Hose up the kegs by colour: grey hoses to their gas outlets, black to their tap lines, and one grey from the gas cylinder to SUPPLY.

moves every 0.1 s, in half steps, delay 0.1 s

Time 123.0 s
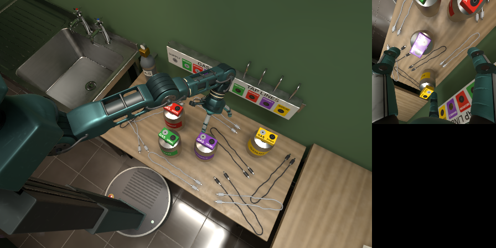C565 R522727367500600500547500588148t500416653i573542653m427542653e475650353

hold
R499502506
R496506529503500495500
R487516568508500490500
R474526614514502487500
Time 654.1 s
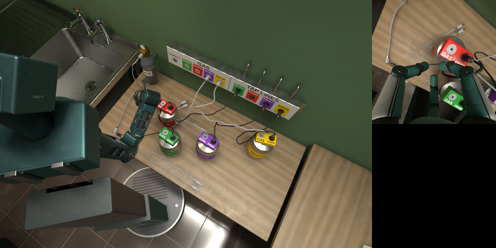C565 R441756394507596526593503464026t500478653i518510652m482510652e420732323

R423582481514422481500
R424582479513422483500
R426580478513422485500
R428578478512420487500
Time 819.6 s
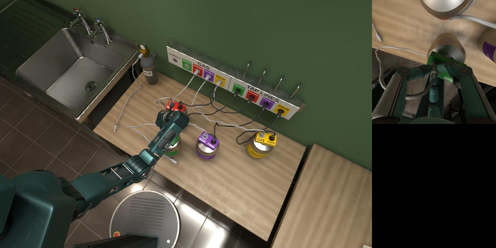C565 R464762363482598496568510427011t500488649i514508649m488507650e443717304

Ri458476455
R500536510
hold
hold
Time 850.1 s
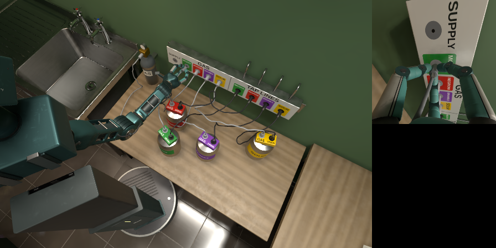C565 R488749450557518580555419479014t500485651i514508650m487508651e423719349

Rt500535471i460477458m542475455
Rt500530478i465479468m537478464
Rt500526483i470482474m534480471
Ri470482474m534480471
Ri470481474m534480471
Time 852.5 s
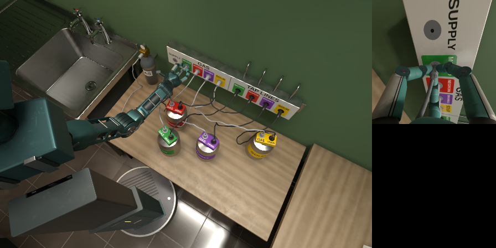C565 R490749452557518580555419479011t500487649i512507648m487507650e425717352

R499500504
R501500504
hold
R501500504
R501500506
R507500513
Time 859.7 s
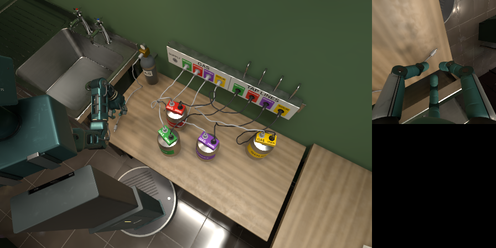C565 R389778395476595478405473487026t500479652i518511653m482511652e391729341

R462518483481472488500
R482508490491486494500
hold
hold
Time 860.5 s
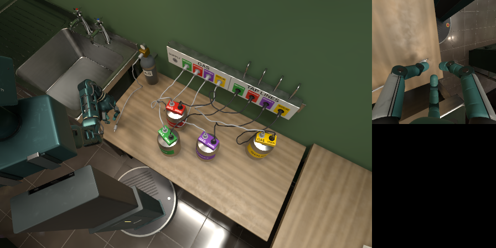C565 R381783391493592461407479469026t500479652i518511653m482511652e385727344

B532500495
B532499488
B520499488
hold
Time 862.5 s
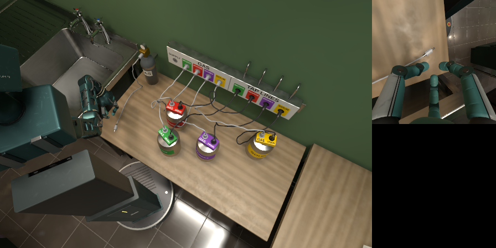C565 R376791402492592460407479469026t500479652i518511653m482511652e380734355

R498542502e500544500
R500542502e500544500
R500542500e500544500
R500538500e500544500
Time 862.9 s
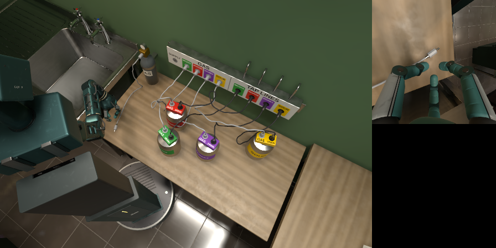C565 R376801402493592460407479469026t500479652i518511653m482511652e380743355

R500528500e500542500
hold
hold
hold
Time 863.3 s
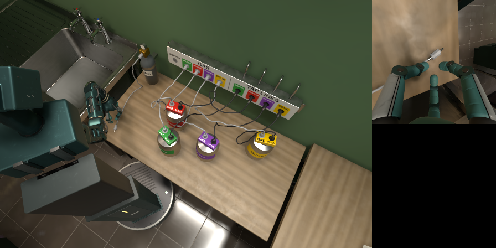C565 R376807402493592460407479469026t500479652i518511653m482511652e380751355

hold
hold
R499500496
R499500494500498498500
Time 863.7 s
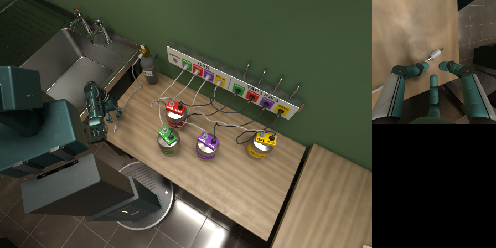C565 R376806402492592461407479469026t500479652i518511653m482511652e380751355

hold
hold
R498500500500498500500
hold
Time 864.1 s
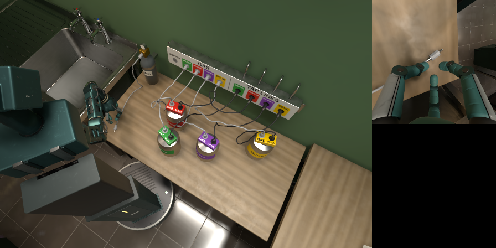C565 R376806401494592460407480468026t500479652i518511653m482511652e380751355

R500500500
hold
hold
R504512489
R508526478500498500500
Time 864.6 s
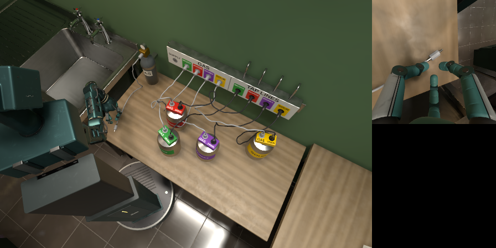C565 R376806401494592460408480467026t500479652i518511653m482511652e380751355

R511532473500496500500
R509528476
R505528487
R503530495
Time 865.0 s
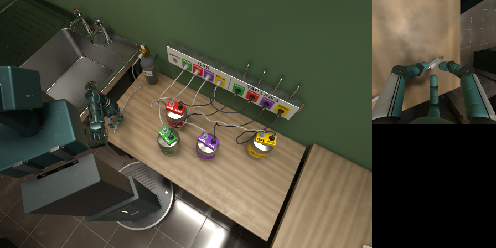C565 R378812396495592460408480466026t500479652i518511653m482511652e381753350

R500528500
R500524500
R499520494500500500500
R500518488
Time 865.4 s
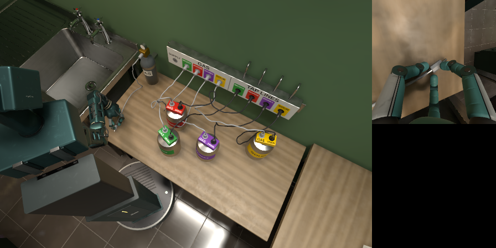C565 R378816396494591459408479466028t500479652i521512651m482511652e381752351

R499516484i497498501
R498516482
R498512490502500500500
R498510492496500501500t500501501i498499500m502499500
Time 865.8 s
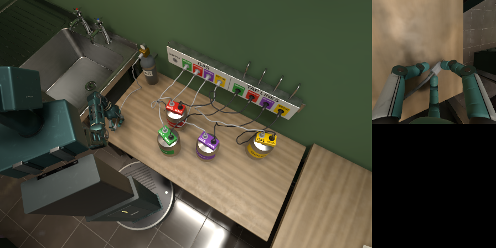C565 R378817394495591459408479466027t500480652i521512653m482510652e381753349

R499510494488500500500t500503501i499500500m504498500
R499510494480500502500t500503501
R499510496472500504500t500503501m504498500
R500510498466500505500t500498501m503498501
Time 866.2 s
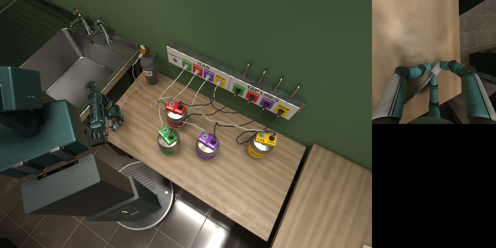C565 R378817394494585448409474469020t500485652i521512653m486508652e380751355

R500510500464500505500t500499500i496498498m502499499
R500510498466500505500t500503498i490494495m506497496
R499508496478500504500t500507497i486492493m510494494
Rt500507497m511494493
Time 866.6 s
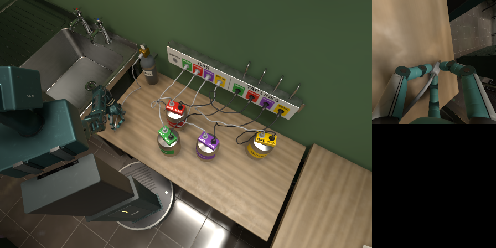C565 R378817394492573432409466475016t500486650i518510651m487507651e379745367

Ri489494495m511494494
hold
hold
R499498496t500511495i484491492m516491490
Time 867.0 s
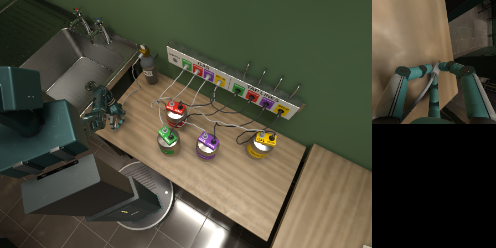C565 R378817394491572431410465475015t500487650i518510651m488507651e379744369

R499492496t500523486i469482478m531482475
R500482498t500532477i460477464m539477461
R500474500t500527481i465480471m534480469
R500470500t500526482i466480472m533481470
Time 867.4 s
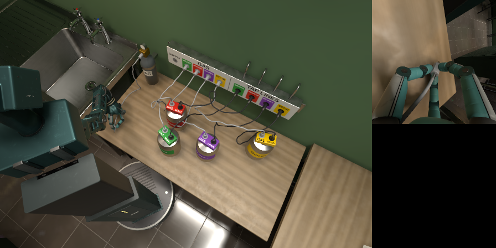C565 R377815393491572431410465475012t500488650i516509651m489506650e379745368

R500472500
R500482500
hold
hold
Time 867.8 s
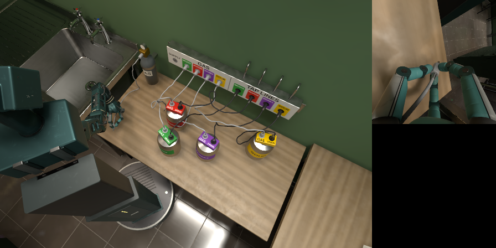C565 R377810393491572431410465475012t500488650i516509651m489506650e379746366

hold
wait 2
R498500502
hold
hold
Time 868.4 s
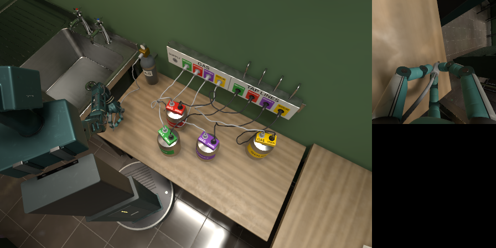C565 R377810393491572431410465475012t500488650i516509651m489506650e379745366

hold
R500496500
R500484500e500484500
R500468500m533480470e498466500
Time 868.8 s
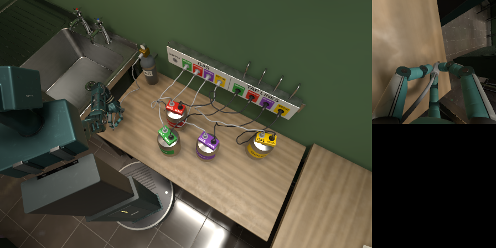C565 R377810394491572431410465475012t500488650i516509651m489506650e379746366

R500452500m533480470e500454500
R500444500m533480470e500456498
R500446500m533480470e500458498
R500456500m532479470e500458500
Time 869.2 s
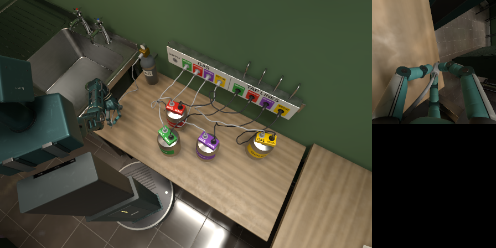C565 R377800394491572431410465475012t500488650i516509651m489506650e379738366

R500458498m532479470e500458500
R500458500m532479470e500456500
R500460500m532479470e500456502
R500470500m532479470e499454504
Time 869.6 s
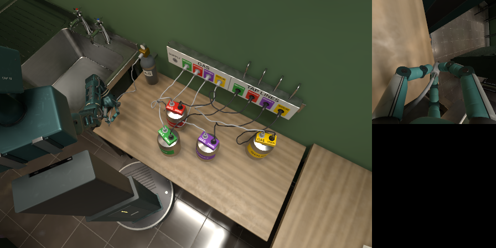C565 R377790394491572431410465475012t500488650i516509651m489506650e379727366

R500484500m532479470e499470504
Rm532479470
Rm532479470
Rm532479470
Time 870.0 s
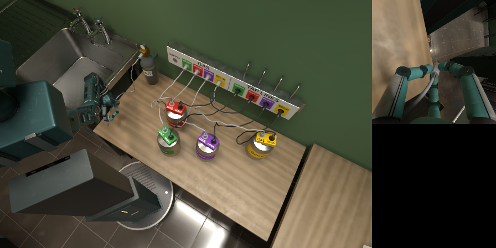C565 R377788394491572431410465475012t500488650i516509651m489506650e379723367

Rm532479470
Rm532479470
R500498500502500500500m532479470
R504496511512504500500m532479470
R508494527524510497500m532479470
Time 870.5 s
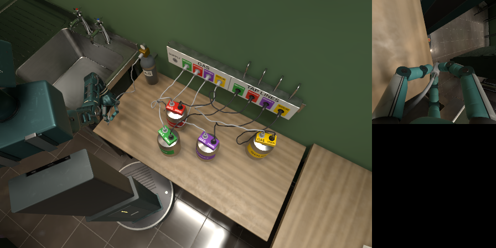C565 R377788394491572431410465475012t500488650i516509651m489506650e379723366

R515488542538518496500m532479470
R520480549546522497500m532479470
R524470548549522498500m532479470
R526460546549522498500m532479470
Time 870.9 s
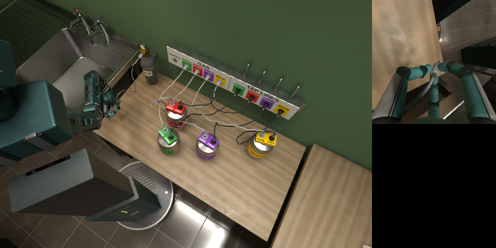C565 R380786402486587452406473478012t500488650i516509651m489506650e382726361

R525454544549526500500t499528480i464479469m534478467
R525450542549528500500t499531477i461477464m537476461
R525446540546530503500t499534472i458475457m540474454
R524444538542534506500t499536470i456474454m541474451
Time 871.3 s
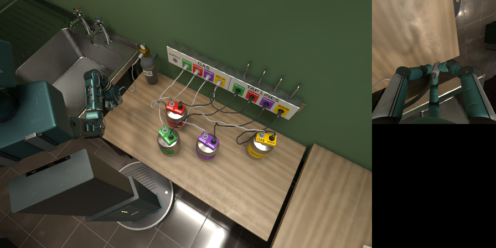C565 R385777412481597488403479486012t500488650i516509651m489506650e385730352

R524444538541536510500i456474454m541474451
R524444538539536512500t499535472i456474454m541474452
R526446538538538515500m541474452
R526446538536538517500t499534472m541474452
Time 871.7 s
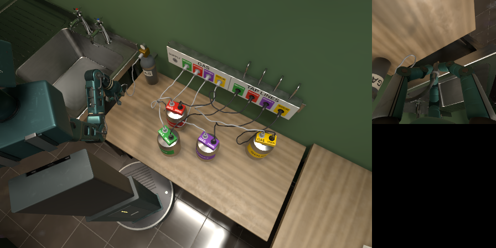C565 R390764422475593526404473506011t500489649i517510651m489506650e388731347

R526448538533540520500t499534472i456474453m541474452
R527450539531540522500t499534472m541474452
R530450539530540525500t499534472m541474452
R532452536528540525500t499534472m541474452
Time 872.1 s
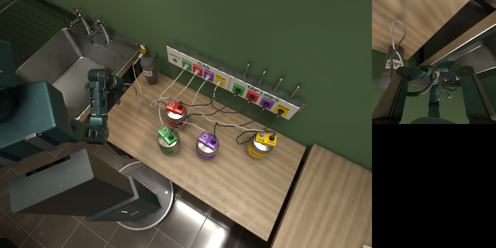C565 R395754430474582551412458523011t500489649i517510650m490506650e389731347

R534454536526540527500t499533474i457475456m540475455
R535456534524540528500m539475455
R537456531523540530500t499529479i460476463m537476462
R537458529523540532500t499533474i457475456m539475455
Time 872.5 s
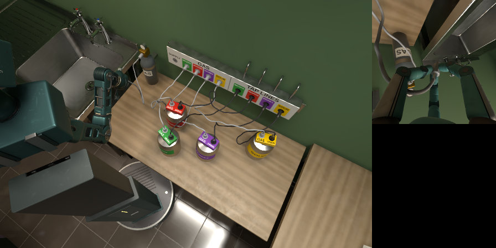C565 R402744438477566572431437536011t500489649i517510651m490506650e392731348

R539462529521542534500t499534472i456474453m541474452
R542464526519542535500t499534472i456474453m541474452
R544468524518540537500t499534472i456474453m541474452
R545472521516540540500i456474453m541474452
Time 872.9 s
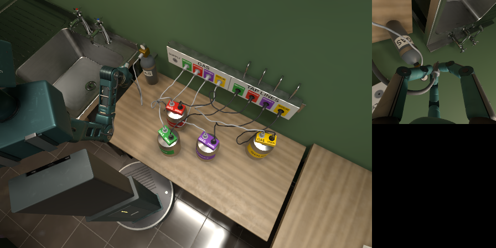C565 R410736444487550586460418541011t500489649i517510650m490506650e395730350

R544476517514538540500t499534473i456474453m541474452
R544478515512538540500t499534473i456474453m541474452
R544482513511538543500t499534473i456474453m541474452
R545488511509538545500t499534473i456474453m541474452
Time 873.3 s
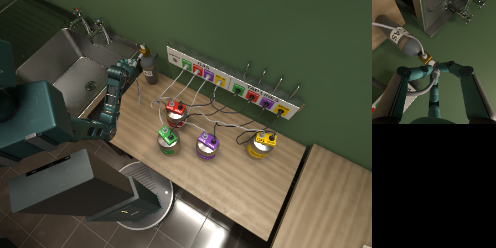C565 R420730449499538592496408538011t500489649i517510650m490506650e399729352

R547492511507536545500t499534473m541474452
R549496508507536543500t499534473m541474452
R551500508507538542500t499534473m541474452
R554508505507540542500t499533474i457475455m540475454
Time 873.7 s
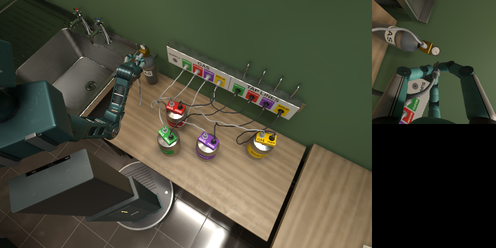C565 R430728451512535593535411529011t500489649i517510650m490506650e403728353

R558514504508540539500t499532475i457475456m539475455
R562520504507540535500t499533474i457475455m540475454
R564530503508538527500t499529479i460476462m537476461
R564538501508536519500t499529479m537476462
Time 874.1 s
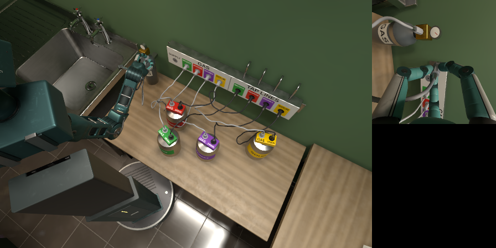C565 R442731452529536589564424510011t500489649i517510650m490506650e406727353

R561546498506532507500t499526483i463478469m533478468
R558548496506528499500t499529479i460476462m537476461
R554548495505526493500t499533475i457475456m540475455
R550546496504524491500t499534472i456474452m541474451
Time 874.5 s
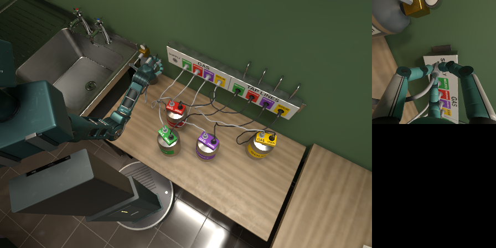C565 R457741452548534581569429489012t500489649i517510651m490506650e406728351

R543538499502518491500m541474451
R535528501503512493500t499534473m541474452
R525516503501508496500t499534473m541474452
R513510501500506498500t499530477i458476459m538475458
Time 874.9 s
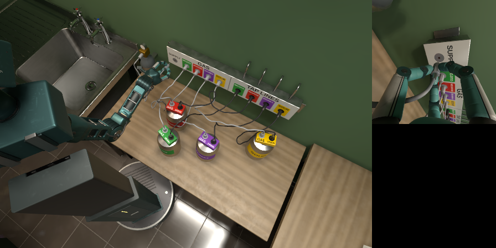C565 R465748452558530576564426480011t500489649i517510651m490506650e406728351

R504504501500502498500t499526482i463478467m534477467
Rt499524485i465479471m531479471
Rt499524485m531479471
R500498500t499524485m531478471
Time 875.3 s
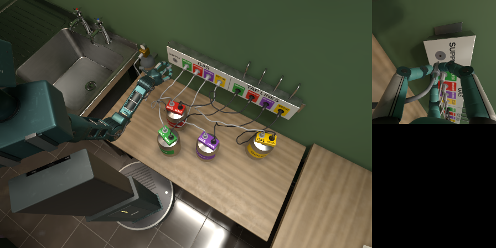C565 R467749452560529574562425479012t500489649i517510651m489506650e406728351

Rt499524484m531478471
Rt499524484m531478471
Rt499524484m531478471
Rt499524484m531478471
R500500502t499524484m531478471
R509502513506494499500t499524484m531478471
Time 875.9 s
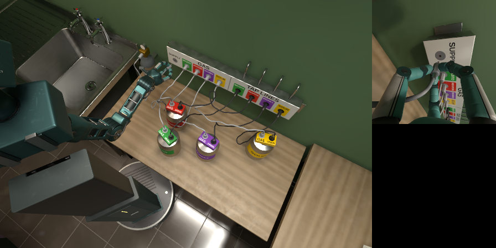C565 R467749452560529574562425479012t500489649i517510651m489506650e406728351

R517502525509488496500t499524484m531478471
R520502527509490496500t499524484m531478471
R512500520t499524484m531478471
R506500511t499524484m531478471
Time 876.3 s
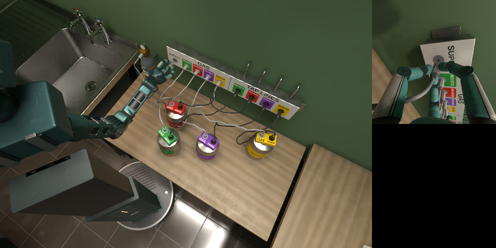C565 R470749457556523579562425478012t500489649i517510651m489506650e409726354

R504498509t499524484m531478471
R504500507t499524484m531478471
R506498509t499524484m531478471
R506498509t499524484m531478471
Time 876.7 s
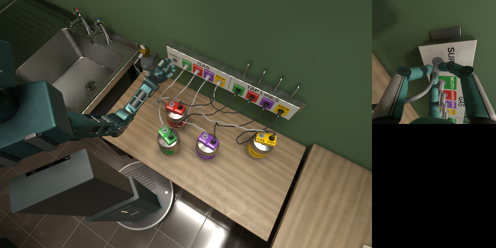C565 R471749459556523579562425478012t500489649i517510651m489506650e410725356

R506500509t499524484m531478471
R506500507t499526482i463478468m533477468
Rt499530478i460476461m537476461
Rt499533474i457475455m539474455
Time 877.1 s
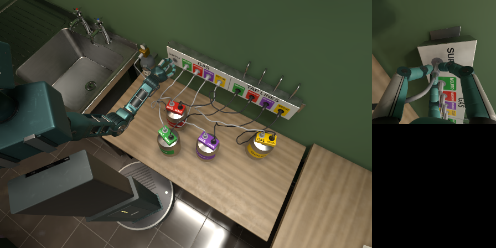C565 R471749459556523579562425478012t500489649i517510651m490506650e411725357

Rt499534472i456474452m541474451
Rt499534473m541474452
Rt499534473m540474452
R506502511t499533473m540474452
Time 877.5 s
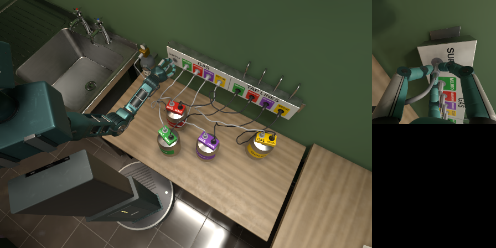C565 R471749459556523579562425478011t500489649i517510650m490506649e411725357

R512502518t499533473m540474452
R517502525t499533473m540474453
R523502532t500534472i456474453
R527502539
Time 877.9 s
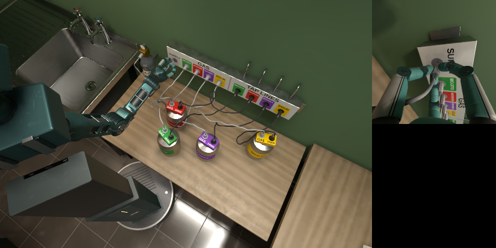C565 R471749460556523579562425478010t500491648i517510650m490506649e412724358

R529504543
R524500536
R524498538
R525498540
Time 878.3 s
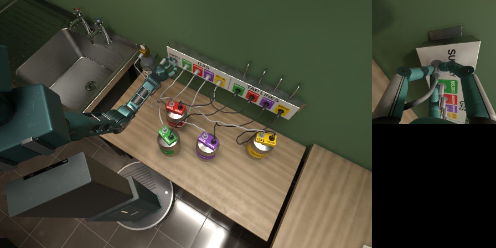C565 R473750462556523579562425478010t500491647i517510650m490506648e413722360

hold
hold
hold
hold
